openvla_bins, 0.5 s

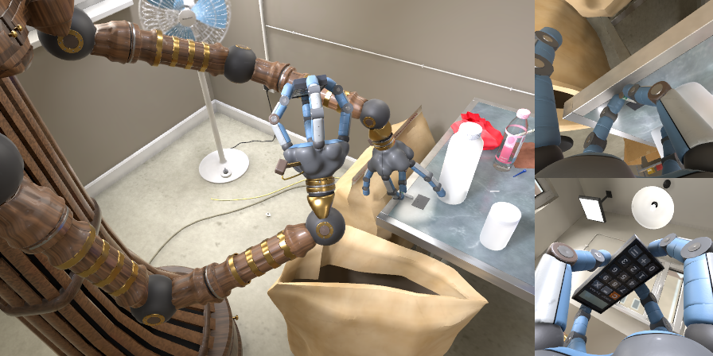R 83 -179 797, -13 -99 -10, 99 -13 -3, 55, tips 0 -39 178, 59 1 178, 0 36 179, -96 1 180. L 409 43 1214, 42 76 49, 49 -65 59, 4, tips 0 12 178, 115 0 177, 0 -12 178, -116 0 177. Camera 933, -11 -71 -69

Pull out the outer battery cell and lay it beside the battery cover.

128 128 128 128 128 128 52 128 128 128 128 128 128 128 128 128 128 128 128 128 128 128 128 128 128 20 128 137 130 138 128 123 128 118 131 119 128 123
